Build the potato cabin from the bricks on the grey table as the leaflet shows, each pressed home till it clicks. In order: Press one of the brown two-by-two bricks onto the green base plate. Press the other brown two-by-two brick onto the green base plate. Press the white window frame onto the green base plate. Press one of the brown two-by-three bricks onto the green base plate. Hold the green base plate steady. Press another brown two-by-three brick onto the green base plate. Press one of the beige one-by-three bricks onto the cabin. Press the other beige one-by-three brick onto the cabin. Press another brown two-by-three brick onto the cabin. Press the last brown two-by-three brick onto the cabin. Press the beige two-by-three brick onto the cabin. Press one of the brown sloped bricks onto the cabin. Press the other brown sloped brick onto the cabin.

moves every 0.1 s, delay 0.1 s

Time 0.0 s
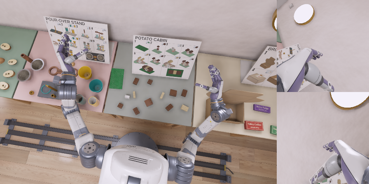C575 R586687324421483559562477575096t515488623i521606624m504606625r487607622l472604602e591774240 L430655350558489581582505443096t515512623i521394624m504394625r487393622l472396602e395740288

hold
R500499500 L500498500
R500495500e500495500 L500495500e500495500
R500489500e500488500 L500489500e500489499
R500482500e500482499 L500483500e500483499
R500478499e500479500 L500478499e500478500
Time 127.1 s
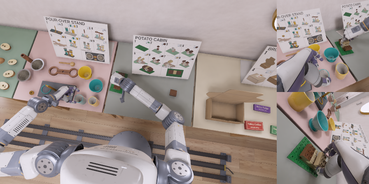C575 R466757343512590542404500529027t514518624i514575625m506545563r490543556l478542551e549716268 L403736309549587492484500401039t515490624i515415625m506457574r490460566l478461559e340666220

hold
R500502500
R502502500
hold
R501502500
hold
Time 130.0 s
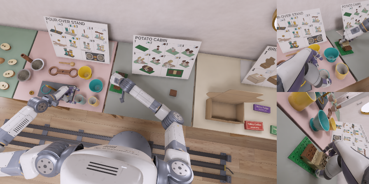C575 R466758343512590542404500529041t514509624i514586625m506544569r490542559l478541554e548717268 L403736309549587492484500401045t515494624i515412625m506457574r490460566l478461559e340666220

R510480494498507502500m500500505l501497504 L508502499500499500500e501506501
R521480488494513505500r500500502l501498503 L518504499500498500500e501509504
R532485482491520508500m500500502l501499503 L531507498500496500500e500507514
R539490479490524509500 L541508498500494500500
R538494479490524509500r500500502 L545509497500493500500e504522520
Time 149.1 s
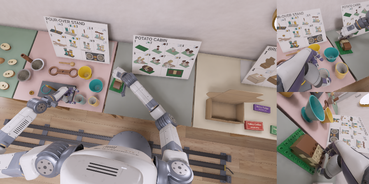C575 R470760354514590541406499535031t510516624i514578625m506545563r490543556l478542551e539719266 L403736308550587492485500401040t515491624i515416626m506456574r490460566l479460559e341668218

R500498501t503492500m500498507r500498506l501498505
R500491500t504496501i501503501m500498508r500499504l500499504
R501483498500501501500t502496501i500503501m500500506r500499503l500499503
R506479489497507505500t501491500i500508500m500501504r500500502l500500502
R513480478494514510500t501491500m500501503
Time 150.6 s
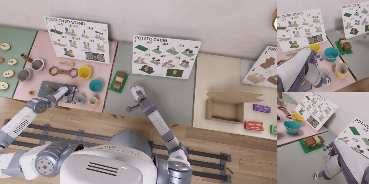C575 R494745309470595508481486597055t515499624i515594625m506544574r490540566l479539560e557735219 L403736308550586492485500401040t515491624i515416626m506456574r490460566l479460559e341668218

R523497460490524516500
R519497465491521514500
R514498474493515511500
R509499484496510507500
R505500493498505503500
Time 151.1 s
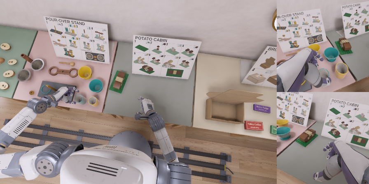C575 R502743294452587508514499599055t515499624i515594625m506544574r490540566l479539560e554734196 L403736308550587493485500401040t515491624i515416626m506456574r490460566l479460559e341668218

hold
R500501500
hold
hold
hold
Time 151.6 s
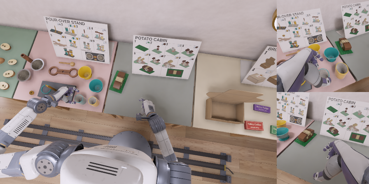C575 R502744293451587508516500599055t515499624i515594625m506544574r490540566l479539560e553734194 L403736308550587492485500401040t515491624i515416626m506456574r490460566l479460559e341668218

hold
R500500500
hold
hold
hold
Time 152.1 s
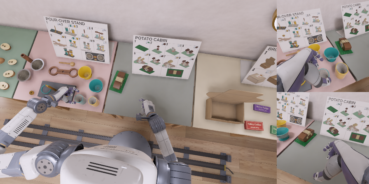C575 R502744293451587508516500599055t515499624i515594625m506544574r490540566l479539560e553734195 L403736308550587492485500401040t515491624i515416626m506456574r490460566l479460559e341668218

done
